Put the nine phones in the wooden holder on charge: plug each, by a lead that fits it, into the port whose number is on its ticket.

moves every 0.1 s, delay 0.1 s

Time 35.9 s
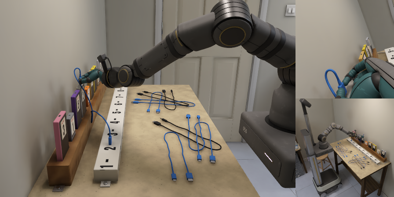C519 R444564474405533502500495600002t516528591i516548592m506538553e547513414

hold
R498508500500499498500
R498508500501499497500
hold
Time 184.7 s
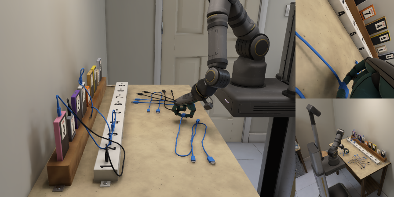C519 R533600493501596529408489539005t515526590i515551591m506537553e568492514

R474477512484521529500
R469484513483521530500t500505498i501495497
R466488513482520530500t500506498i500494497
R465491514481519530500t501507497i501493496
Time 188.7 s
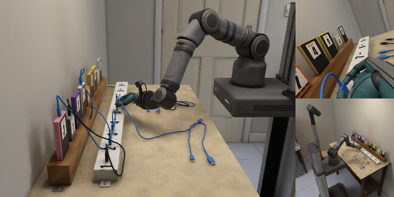C519 R471592497406535500501504600005t514526591i515551592m505538552e550518508

R500504500
R500503500501500500500
R500503500
R499502501501499500500t502512495i503488493
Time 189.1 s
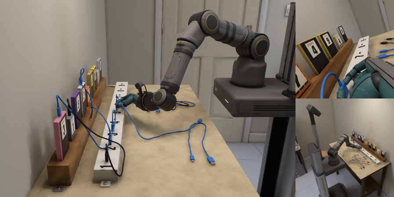C519 R470593497406535500501503600005t514526590i515551592m505538552e550520507

R499503501t502514493i503486491
Rt502516491i502484489
Rt502519490i499483488
Rt502521488i502481486
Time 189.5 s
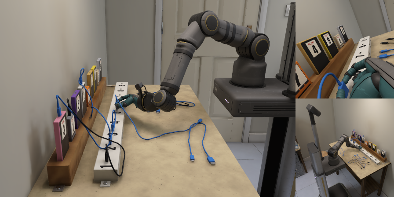C519 R470594497406535500501502600005t515526591i516550592m505538552e550520507

R500501500t503523486i504479485
hold
R500501500500500500500
R500501500500500501500i504479484
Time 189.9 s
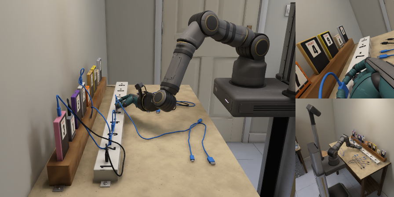C519 R470594497406535500501502600005t514526591i516550592m505538552e550520507

R501502500500498503500
R501502500501498503500
R501503500502498502500
R500504500502499501500
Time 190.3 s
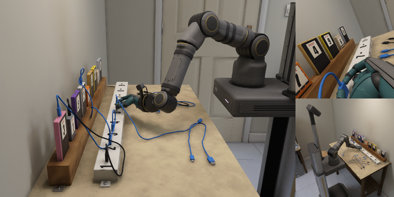C519 R470594497405532499499501600005t515527591i516550592m506538552e550521507

R500505500502499500500
R499506500502499500500
R499506500502499500500
R499507500
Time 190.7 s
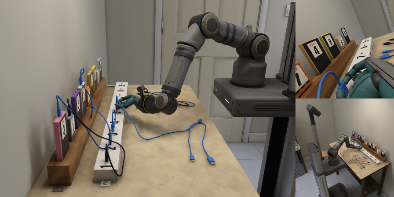C519 R470594497405531499498498600005t516527591i516550592m505538552e550522506

R500507500
R500508501
R500508500
R499508500
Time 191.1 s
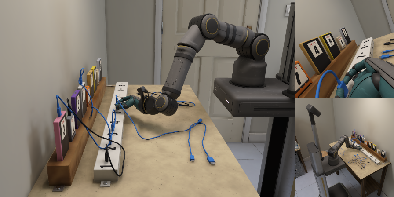C519 R470595497405531499498498600005t517527591i516550592m505538552e550522506

R499509500
R499509500
R499507500
R499508500500500499500
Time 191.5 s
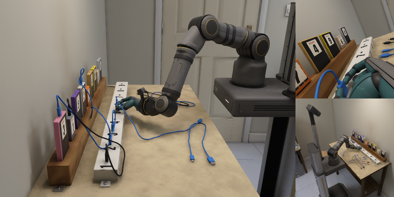C519 R471596497405531499498498600005t517527591i516550592m505538552e550523506

hold
hold
hold
R499503500498500499500t500512494i502488494
R499499500495500499500t499500500i500499500
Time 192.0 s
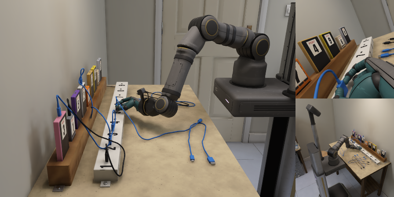C519 R471596497405531499498498600004t518527591i516550592m505538552e550524505

R499496501493500499500t499499500i498501500
R501493501493500500500t499498500i497502499
R510493501495500500500t500498500i499502500
R520492501t500497500i499503500
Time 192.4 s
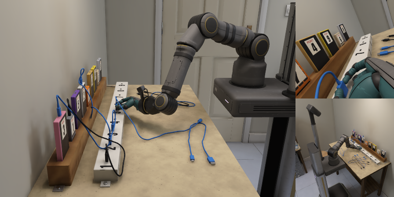C519 R471596497405532497498504600007t517525591i516552592m505538552e550521507

R529492502500498498500t499495500i499506500m500499504
R534491501502496494500t498497499i499505499m500499505
R538491501506491486500t497499499i499503499m500500506e513466512
R542491500510485478500t498500500m500500505
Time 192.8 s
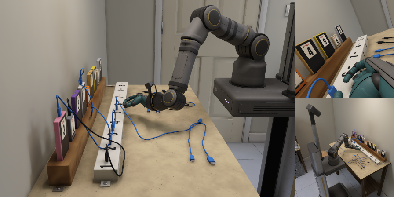C519 R479593497406534494496505600013t517521591i515557592m505537555e552514508

R544492500513481473500m500500505
R546494499516479472500t499500500
R548495497518479472500
R550496496519479472500
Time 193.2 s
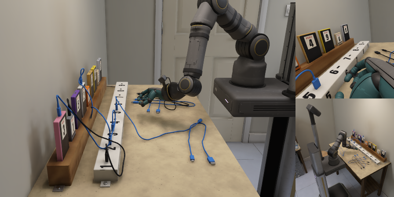C519 R494591497421559484477495597013t515521591i515558591m505537561e559500513

R552497495521479472500
R554498494522480472500
R555498494524481473500
R556498493524483473500
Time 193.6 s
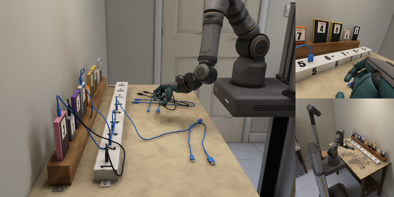C519 R512591495447584485451485586013t514521590i515558591m505537562e569490517

R557499492524484472500
R558500491523485471500
R558503491521485469500
R556508492519485468500
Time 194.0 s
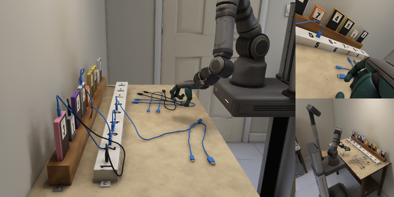C519 R532591493476597503431481570013t514521590i515558591m505537562e576486517

R544520494515487471500
R529529496510490477500
R515526498506494485500
hold
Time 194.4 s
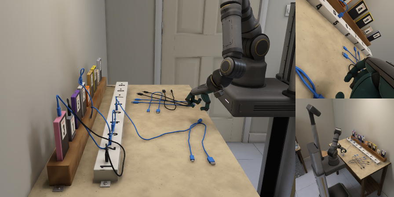C519 R549598492508597522416495554013t514521590i515558591m505537562e572489514

R502505500
hold
hold
hold
hold
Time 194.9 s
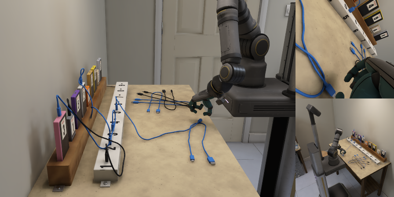C519 R550600492512596524415497553013t514521590i515558591m505537562e571490513

hold
hold
R499499501
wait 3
R498509500499499500500t500501500i500499500
R498517500t500506498i500495498m500500499
R498521500t500501500i500499500m500500501
R499520501t501506498i501495498m500500499
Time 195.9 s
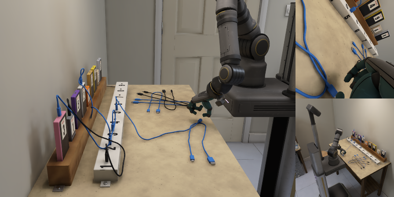C519 R550602492512597523415498552011t514523590i514556591m505537562e570491512

R499515501t500499501i500500501m500500501
R500511501t500501500i500497500m500500499
Rt500497502i499502502m500500501
hold
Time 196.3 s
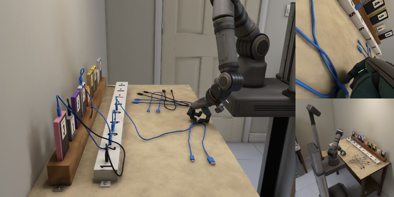C519 R550608491511597523415498552008t514525589i515554591m506537562e566495510

hold
hold
Ri500501501
Rt500503501i500497501
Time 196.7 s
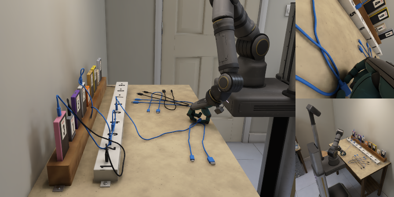C519 R550608491511597523415498552008t514525590i515554591m506537562e566495509

Ri500496501
hold
R500502501t501503501i501496501
Rt501500501i501496501
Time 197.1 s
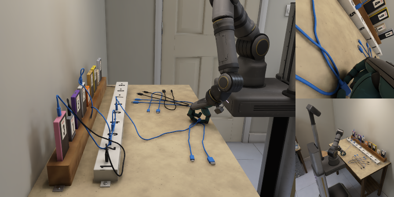C519 R550608491511597523415498552004t514527590i515551591m506537563e566495509

Rt501499500i500499500
Rt501503499i500497499m500500498
Rt501506497i500494497m500500497
Rt501507497i501494497
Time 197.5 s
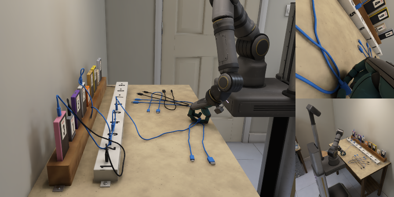C519 R550608492511597523415498552002t514527590i516548590m506537562e566495509

Rt501506498i501495498m500500497
Rm500500497
hold
Ri501495499m500500497
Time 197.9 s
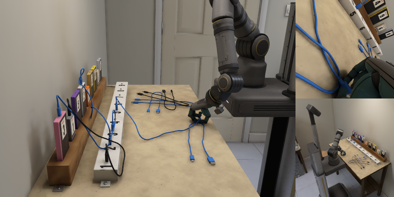C519 R550609492511597523415498552000t515530589i516546589m506537558e566496509

Rt501505498
hold
Rt501506498i501494498m500500498
R499500500
